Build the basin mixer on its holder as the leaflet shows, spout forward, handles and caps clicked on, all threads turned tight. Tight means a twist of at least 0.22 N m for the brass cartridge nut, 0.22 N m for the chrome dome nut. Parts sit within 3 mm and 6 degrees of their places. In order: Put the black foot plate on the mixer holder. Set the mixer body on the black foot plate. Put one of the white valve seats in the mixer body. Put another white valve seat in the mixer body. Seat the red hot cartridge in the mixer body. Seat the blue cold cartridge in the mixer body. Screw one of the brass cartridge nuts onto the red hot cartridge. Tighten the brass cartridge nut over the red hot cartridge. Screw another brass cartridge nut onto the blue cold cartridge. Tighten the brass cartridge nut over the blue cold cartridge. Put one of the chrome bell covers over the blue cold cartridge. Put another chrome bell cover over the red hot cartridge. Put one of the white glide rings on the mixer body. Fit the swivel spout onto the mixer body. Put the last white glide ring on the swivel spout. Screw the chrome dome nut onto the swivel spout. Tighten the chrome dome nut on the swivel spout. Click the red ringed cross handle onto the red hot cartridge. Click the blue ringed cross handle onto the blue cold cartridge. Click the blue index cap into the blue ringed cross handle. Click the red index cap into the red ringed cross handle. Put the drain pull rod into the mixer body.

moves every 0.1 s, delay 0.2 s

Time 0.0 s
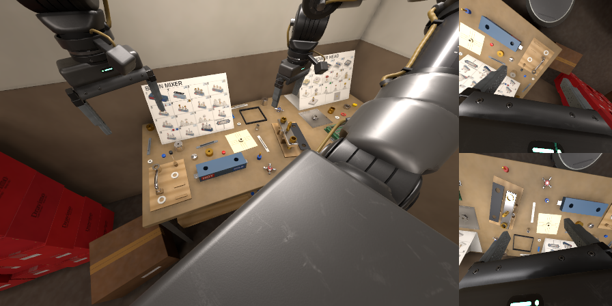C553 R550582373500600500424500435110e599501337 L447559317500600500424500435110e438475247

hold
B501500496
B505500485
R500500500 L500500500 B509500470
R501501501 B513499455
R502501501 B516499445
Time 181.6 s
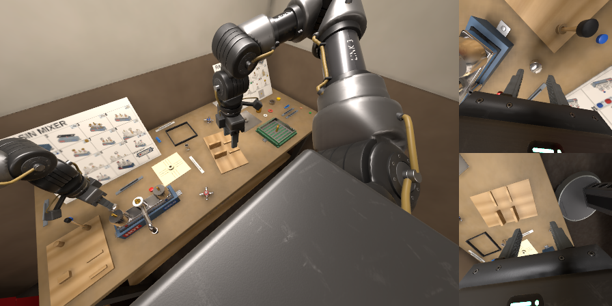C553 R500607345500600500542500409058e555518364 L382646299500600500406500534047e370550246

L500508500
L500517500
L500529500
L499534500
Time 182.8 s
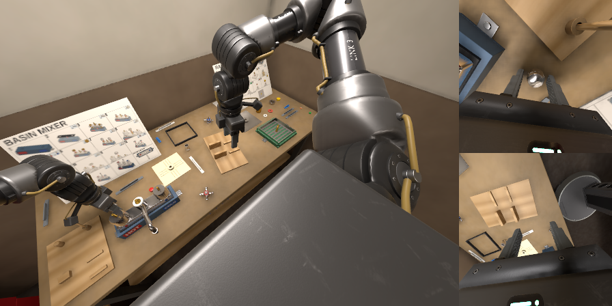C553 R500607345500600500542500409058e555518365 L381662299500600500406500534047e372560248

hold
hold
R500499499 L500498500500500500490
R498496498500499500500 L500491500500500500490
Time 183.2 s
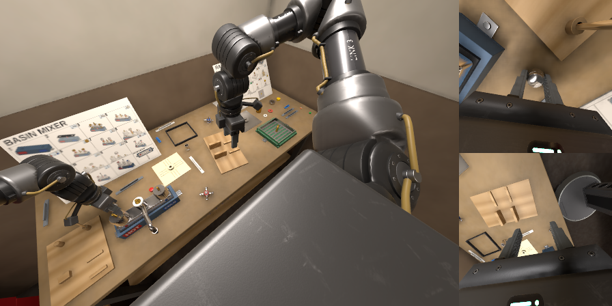C553 R500607345500600500542500409058e555518364 L381662299500600500406500534033e372560248

R496496495500498500491 L501481500500499500490
R489506487500494500500 L504466499500498500500
R483519479500490500500 L509454499500496500500
R477530473500487500500 L517450499500492500500
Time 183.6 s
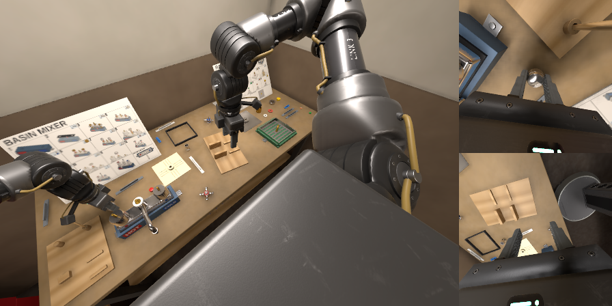C553 R499606344500600500544500410052e554517364 L382657299500600500406500534033e372558247

R474535470500486500500 L526454498500488499500e502466500
R473537468500485500500 L535460497499485499500e507465505
R473537468500485500500 L540464497499482500500e511466509
R474536468500485501500 L543466497500481500500e514468511
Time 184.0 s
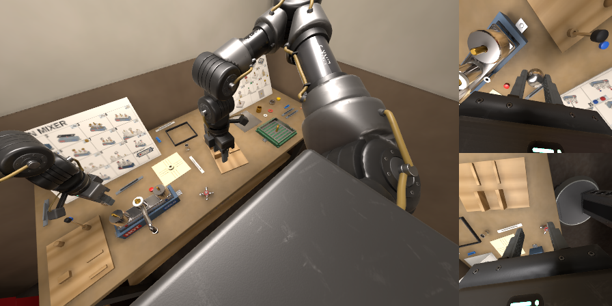C553 R490618333500600501559500420049e537522366 L390637298500600501402500521033e371545245

R474537469500485501500 L543466497500481500500e514472510
R477539472500486500500 L543467496500481499500e518470511
R481540477500489500500 L541469496499482499500e519470511
R489535486 L535475497499484499500e517477510
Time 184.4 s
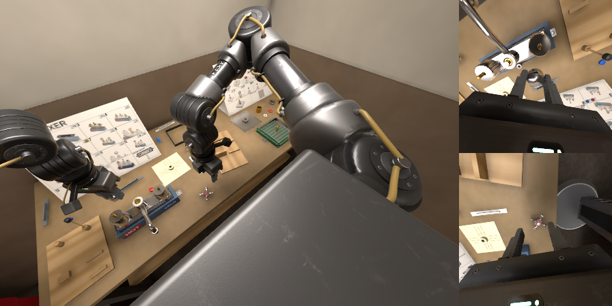C553 R479633320500600501575500434049e513533363 L406624297499600501400499495033e375533249

R496526494500498501500 L527484498500488500500
R500514499 L516498500500493500500
L507509500
L501511500
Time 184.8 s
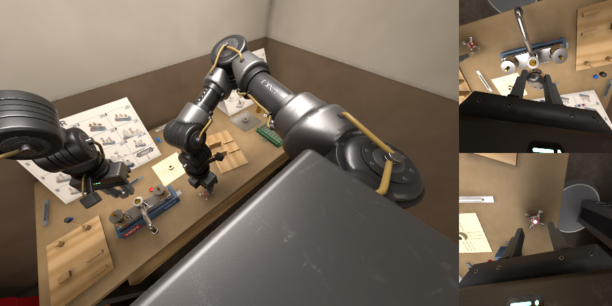C553 R475646315500600501580500440049e502546360 L419615296499600500403499476033e382524253

hold
L500500500
hold
hold
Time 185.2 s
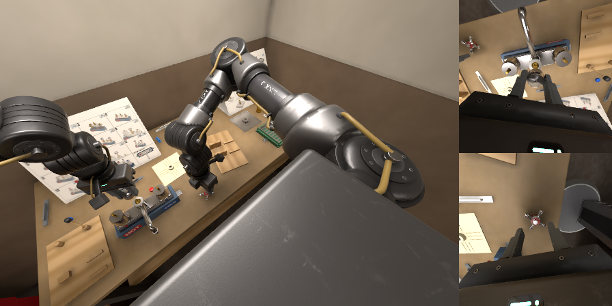C553 R475647315500600501580500440049e503547360 L420618296500600500403500474033e383526255

L500507499
L500515499
L500522499
L500523500
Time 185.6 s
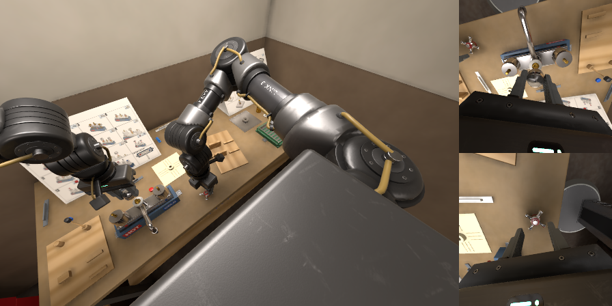C553 R475646315500600501580501440049e502547360 L420620296500600500403500474033e382527255

L500518499
R500500500 L500511499
L501506500
L501505500
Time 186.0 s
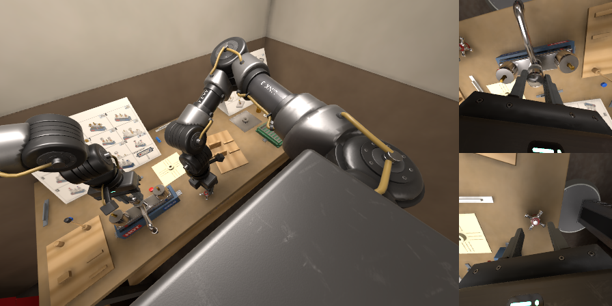C553 R475646315500600501580501440049e502547360 L420628296500600500403500474033e382533256

L500504500
L500504500
hold
hold
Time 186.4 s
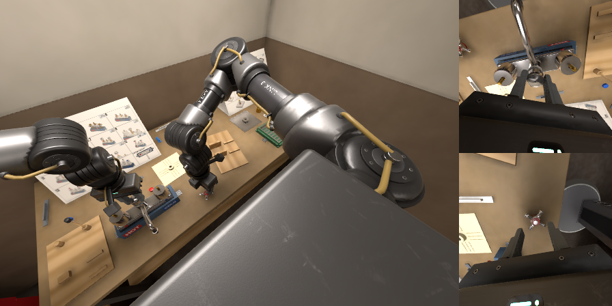C553 R475647315500600501580501440049e502547360 L420630296499600500403500475033e382535257

L500500500500524500500e503494501
L500501500500549500500
L500501500500562500500
L500501500500563500500e506488502
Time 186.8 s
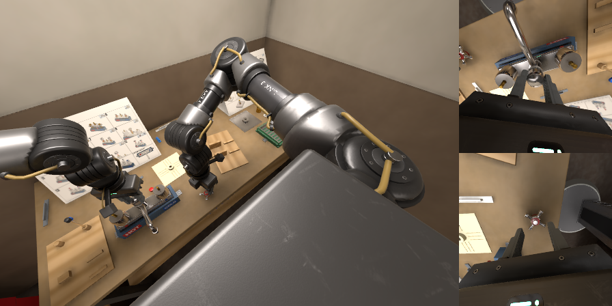C553 R475646315500600501580501440049e502547360 L420630296500600500400500495033e382534257

L500501500500563500500
L500501500500564500500
L500501500500563500500
L500501500500563500500e506490502
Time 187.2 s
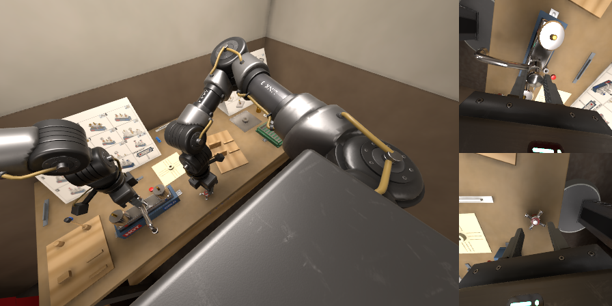C553 R475646315500600501580501440049e502547360 L420630296500600500432500574033e384530258

L500501500500563501500
L500501500500564501500
L500501500500564500500e508489503
L500501500500563500500
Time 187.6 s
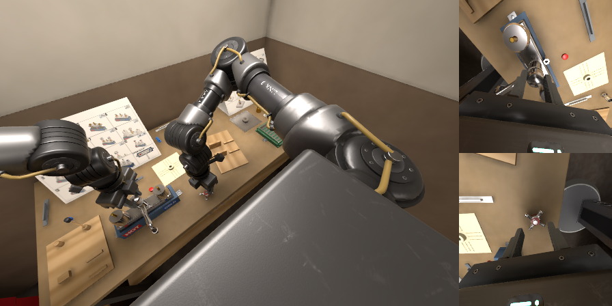C553 R475646315500600501580501440049e502547360 L420630296500600500514500599033e386526258

L501501500500563500500
L501501500500563500500e509490503
L501501500500563500500e504496501
L501501500500564500500
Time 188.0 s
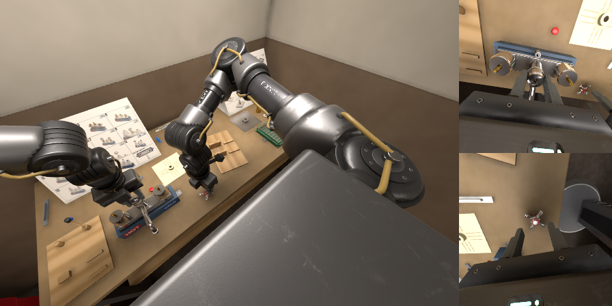C553 R475647315500600501580501440049e502547360 L420631296500600500585500552033e389522259

L501501500500564500500
L501501500500564500500e498502500
L501501500500563500500
L501501500500563500500e498503500
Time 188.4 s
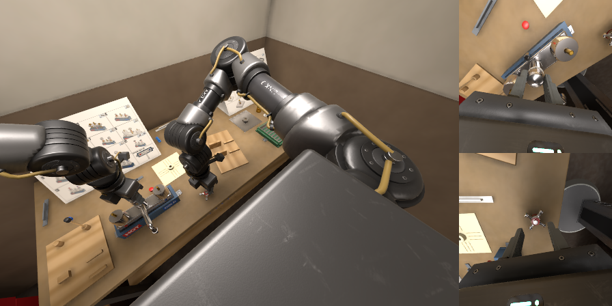C553 R475646315500600501580501440049e502547360 L420630296500600500594500467033e391519260

L501500500500563500500e499501500
L501501500500563500500
L501501500500563500500e499502500
L501500499500563500500
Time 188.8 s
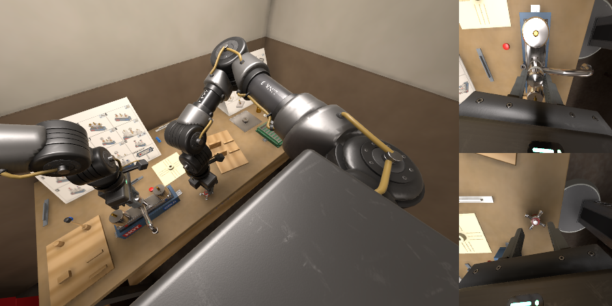C553 R475646315500600501580501440049e502547360 L420631296500600500535500406033e390520260

L501501499500563500500
L501500499500560500500
L501500500500539500500
L501500500500516500500
